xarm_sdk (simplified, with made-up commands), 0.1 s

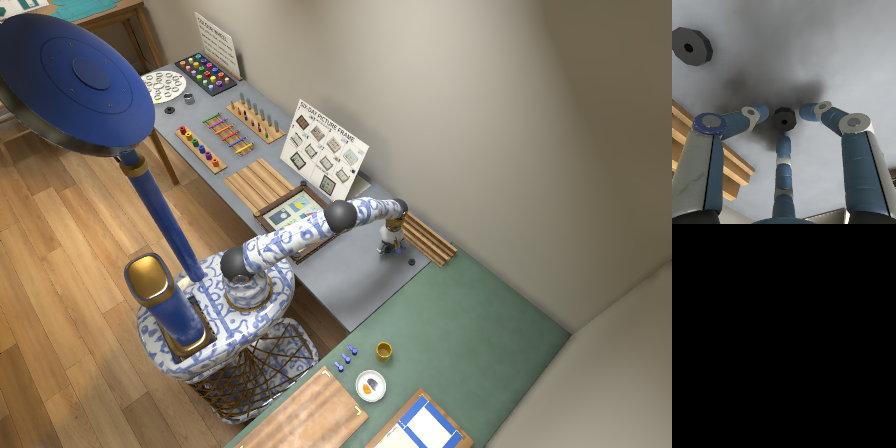R 613 -80 843, -1 1 -100, -59 81 1, 39, tips 0 -27 147, 24 14 146, -24 13 146. Base. Camera -55 -665 2186, 34 48 -81, 82 -57 0
arm.set_servo_cartesian([612.7, -79.8, 842.6, 179.2, -0.1, -143.8])
arm.set_gripper_position(231)
arm.move_thumb(0.0, -27.2, 146.6)
arm.move_index(23.8, 13.5, 146.4)
arm.move_middle(-24.0, 13.3, 146.3)
base.move(0.0, 0.0, 0.0)

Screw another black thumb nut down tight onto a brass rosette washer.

arm.set_servo_cartesian([612.5, -79.6, 836.2, 179.2, -0.1, -143.8])
arm.set_gripper_position(234)
arm.move_thumb(0.0, -27.1, 146.6)
arm.move_index(24.5, 13.8, 145.9)
arm.move_middle(-24.2, 13.3, 146.3)
base.move(0.1, 0.0, 0.0)
